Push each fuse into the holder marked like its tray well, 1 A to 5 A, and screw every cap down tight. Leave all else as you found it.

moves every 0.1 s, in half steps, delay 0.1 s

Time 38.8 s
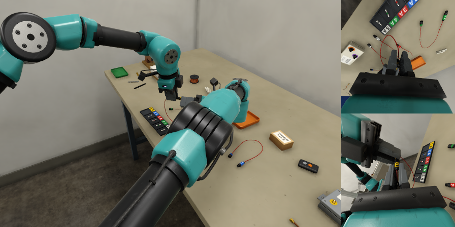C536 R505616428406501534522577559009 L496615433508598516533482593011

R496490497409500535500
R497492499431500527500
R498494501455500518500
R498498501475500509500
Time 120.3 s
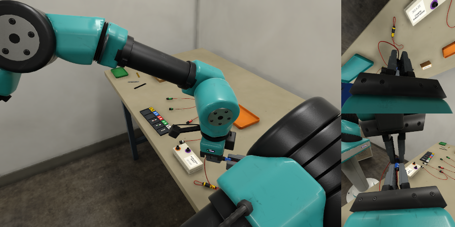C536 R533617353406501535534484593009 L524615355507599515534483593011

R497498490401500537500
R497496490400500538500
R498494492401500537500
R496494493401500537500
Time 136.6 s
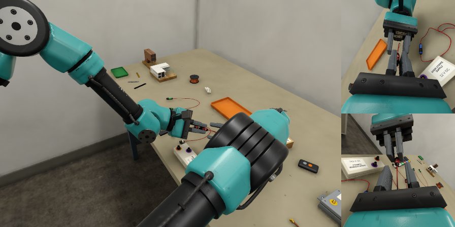C536 R528626397406500535525429566028 L523622394592538506475571434010

R492500502500498500500
R489500504500496500500
R489500504
R490500503500498500500
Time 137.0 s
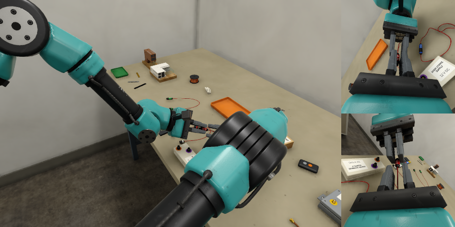C536 R526626397406500534524429567022 L523622394592538506475571434010

R493500504
R495502503
hold
hold
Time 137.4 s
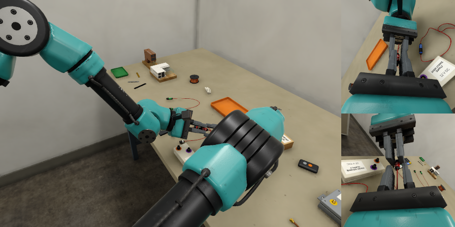C536 R524626398406500533524429567022 L523622394592538506475571434010

R500500500500500500478
hold
hold
hold
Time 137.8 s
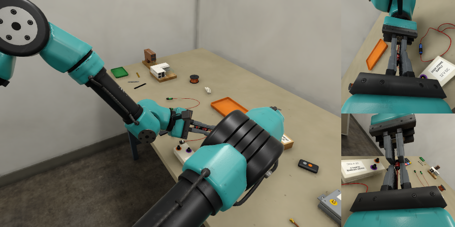C536 R524626398406500533524429567010 L523622394592538506475571434010

hold
hold
L500498500500500500511
hold
L500500500
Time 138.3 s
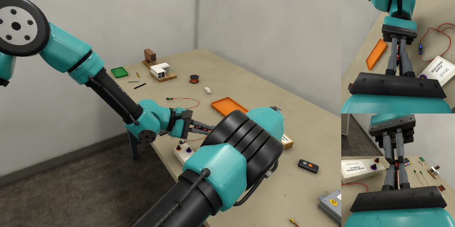C536 R524626398406500533524430567009 L523622394592538506475571434016

hold
L496500500
L490496499
L479492503497498499500
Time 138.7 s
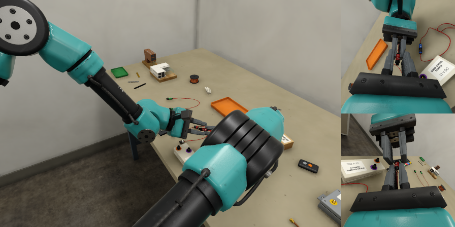C536 R524627398406500533524429567009 L522622394592538506475571434021

L464492509494494501500
L450500526486486503500
L439510548475476505500
L434522567467468507504
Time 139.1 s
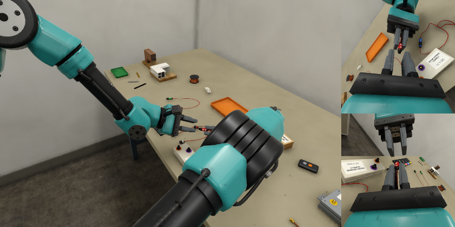C536 R524627398406500533524429567009 L513621398591540510479564426021

L432528579463462507500
L428534584459458505500
L426534585460456502500
L429532586462456501500
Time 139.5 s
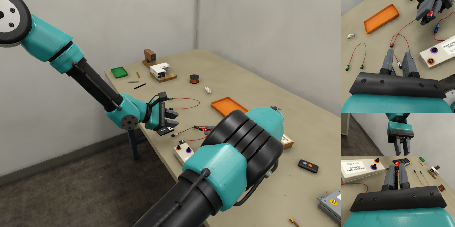C536 R524627398406500533524429567009 L497628415585548523503539408025

L429532586462456498500
L429530583464456497500
L434528575466458496500
L447524561473466497500
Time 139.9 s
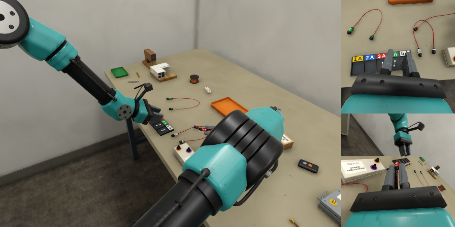C536 R524627398406500533524429567009 L481635433576555535534512407025

L463516541483476498500
L480508522490486499500
L493504508
L499502503
